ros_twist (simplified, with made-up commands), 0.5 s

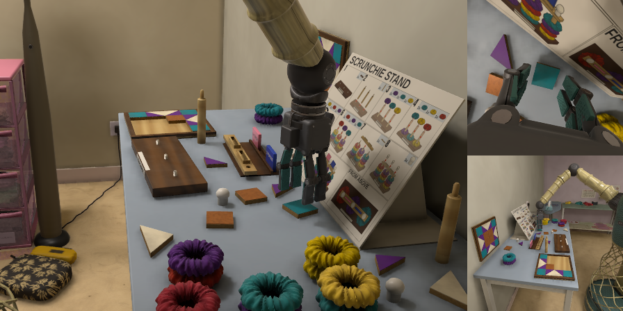R 721 -511 51, 0 0 -100, 1 -100 0, 62. Base. Camera 110 -1238 474, 49 79 -36, 85 -52 3

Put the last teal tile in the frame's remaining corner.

twist: {linear: {x: 0.000, y: 0.000, z: -0.047}, angular: {x: 0.00, y: 0.00, z: 0.00}}
gripper: {position: 0.062}
cmd_vel: {linear: {x: 0.000, y: 0.000}, angular: {z: 0.000}}
